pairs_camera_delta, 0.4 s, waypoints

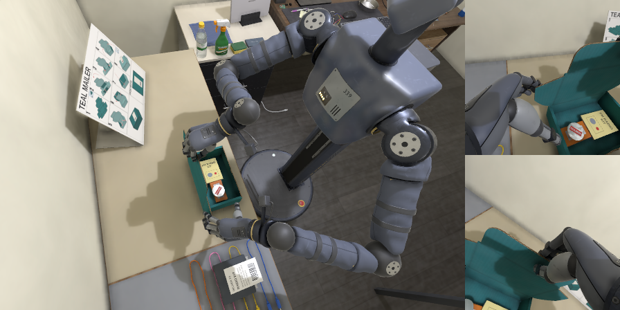R -114 6 727, -34 48 81, -88 15 -46, 2, tips 15 36 125, 21 52 126, 4 55 126, -12 55 122, -28 56 109. L -35 182 755, -32 -23 92, 93 -26 26, 93, tips 15 7 124, 21 -101 125, 4 -101 125, -12 -101 122, -27 -101 104. Base. Camera 1747, 12 -43 -90

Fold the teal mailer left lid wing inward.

R: position x=+0 y=+2 z=+5 rotation rx=+0.1 ry=+0.0 rz=+0.0 grip=-2 thumb thumb_x=+4 thumb_y=+29 thumb_z=-13 index index_x=-1 index_y=-16 index_z=-7 middle middle_x=+0 middle_y=-7 middle_z=-4 ring ring_x=+0 ring_y=-7 ring_z=+0 little little_x=+1 little_y=-5 little_z=-1 | L: position x=+15 y=+0 z=+3 rotation rx=+0.7 ry=-0.2 rz=-0.3 thumb thumb_x=+0 thumb_y=+0 thumb_z=+0 index index_x=+0 index_y=+0 index_z=+0 middle middle_x=+0 middle_y=+0 middle_z=+0 ring ring_x=+0 ring_y=+0 ring_z=+0 little little_x=+0 little_y=+0 little_z=+0 | base forward=+0 left=+0 turn_left=+0.0
